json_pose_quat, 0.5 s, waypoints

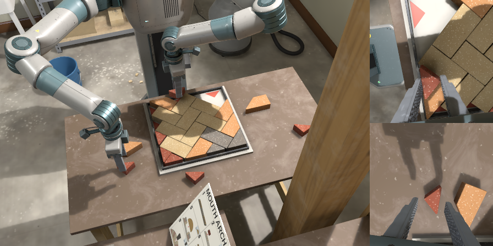R 660 -277 896, 0 0 -100, -99 15 0, 55. L 402 -11 916, 1 0 -100, 100 1 1, 38. Base. Camera 1407 -165 1980, -61 10 -78, 24 97 -6
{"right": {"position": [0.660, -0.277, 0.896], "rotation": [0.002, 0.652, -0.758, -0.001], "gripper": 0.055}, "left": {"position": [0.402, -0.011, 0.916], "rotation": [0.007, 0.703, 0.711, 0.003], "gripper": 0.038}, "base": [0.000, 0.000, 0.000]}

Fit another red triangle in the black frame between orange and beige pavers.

{"right": {"position": [0.660, -0.276, 0.895], "rotation": [0.001, 0.652, -0.758, 0.000]}, "left": {"position": [0.383, -0.016, 0.914], "rotation": [0.002, 0.706, 0.708, 0.000], "gripper": 0.028}}
